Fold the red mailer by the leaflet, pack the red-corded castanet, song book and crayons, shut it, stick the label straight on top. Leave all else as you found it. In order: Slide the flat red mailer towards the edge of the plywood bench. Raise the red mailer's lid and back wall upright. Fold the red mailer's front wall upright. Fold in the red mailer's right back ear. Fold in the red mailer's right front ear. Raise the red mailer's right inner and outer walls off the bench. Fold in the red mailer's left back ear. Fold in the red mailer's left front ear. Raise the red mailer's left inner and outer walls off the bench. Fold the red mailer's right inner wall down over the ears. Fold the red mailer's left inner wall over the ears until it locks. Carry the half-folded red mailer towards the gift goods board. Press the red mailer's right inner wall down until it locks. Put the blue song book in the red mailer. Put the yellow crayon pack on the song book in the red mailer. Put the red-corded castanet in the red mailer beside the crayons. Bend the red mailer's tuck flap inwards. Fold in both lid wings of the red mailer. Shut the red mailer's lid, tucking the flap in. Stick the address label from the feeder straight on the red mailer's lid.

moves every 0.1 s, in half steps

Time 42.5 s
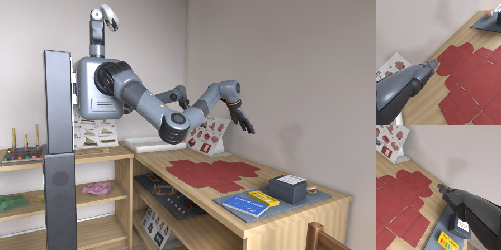C508 R554552541479598500578516561029t560603574i533643597m506652602r478644597e489533461 L505558630483598491409481463028t559397574i533357597m506347601r478359601e402527639

R520604580495488510500 L555604529495514510500
R515602577493486506500 L545606526497514509500
R509600572493486504500t501500500 L537606524498514509500
R506598567490486501500 L528600523500514506500
R503594560487486498500 L518584520501512504500
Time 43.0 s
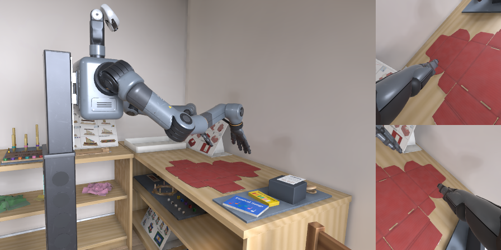C508 R557579560474596489568526569029t561602574i533643597m506652602r478644597e493535480 L515585637472596491408471475028t558397574i533357597m506347601r478359601e414529631

R505582551486488496500t499500500 L511564516501510504500
R505566538488488493500 L505546511503506503500
R506550525489490493500 L504526505502504501500
R503534516492494494500t497501500 L501510502
R502518508496496495500
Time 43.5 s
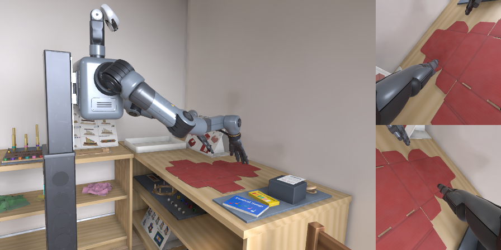C508 R558593568479595477563531571029t559603574i533643597m506652602r478644597e494534494 L516594639470595493407469479028t558397574i533357597m506347601r478359601e419529627

hold
R500502500t500501500
R500500500500500500500t499501500
hold
Rt501500500
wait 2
